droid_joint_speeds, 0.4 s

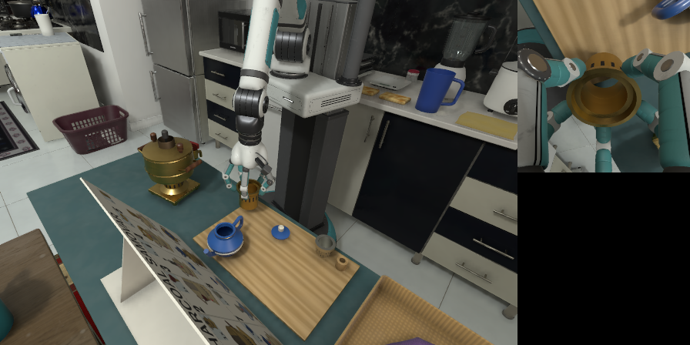R joints -38 32 119 0 28 101, 416 283 854, 0 0 -100, 46 -89 0, 68, tips 0 -41 146, 39 -13 146, 25 34 146, -25 34 146, -40 -13 146. Torso joints 699. Base. Camera 756 805 1341, -48 -67 -57, -83 56 3

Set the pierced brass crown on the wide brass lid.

[0.20, -0.40, 0.01, 0.00, 0.40, -0.26, 0.67, 0.000, 0.000, 0.000, 0.000, 0.000, 0.000, -0.002, 0.003, 0.001, 0.000, 0.000, 0.000, 0.000, 0.000, 0.000, 0.000, 0.000, 0.000, 0.000]
